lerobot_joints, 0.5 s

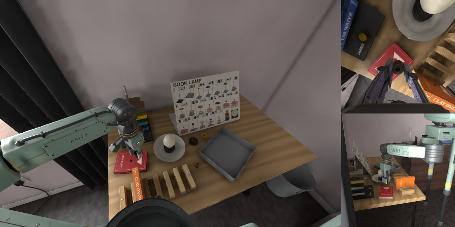R joints -70 103 89 135 -100 -82 -4, 564 11 94, 0 0 -100, -87 -50 0, 25. Torso joints 609. Base. Head -20 44. Camera 233 -27 622, 68 -24 -70, -33 -94 0
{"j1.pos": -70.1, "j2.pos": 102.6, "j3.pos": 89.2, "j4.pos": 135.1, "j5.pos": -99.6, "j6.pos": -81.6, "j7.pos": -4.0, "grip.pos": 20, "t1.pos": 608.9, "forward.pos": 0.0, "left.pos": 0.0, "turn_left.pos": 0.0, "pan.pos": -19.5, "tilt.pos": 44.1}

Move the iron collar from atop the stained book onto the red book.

{"j1.pos": -69.1, "j2.pos": 100.0, "j3.pos": 96.0, "j4.pos": 135.7, "j5.pos": -92.6, "j6.pos": -78.6, "j7.pos": -5.5, "grip.pos": 16, "t1.pos": 608.4, "forward.pos": -0.1, "left.pos": 0.1, "turn_left.pos": 0.0, "pan.pos": -19.5, "tilt.pos": 44.0}
